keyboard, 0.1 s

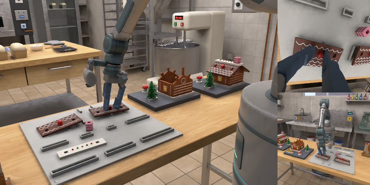R -137 377 933, -18 98 -10, -87 -21 -45, 28. Base. Camera 1236, -1 33 95, 100 3 0

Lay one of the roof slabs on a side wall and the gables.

> d1 f1 x16
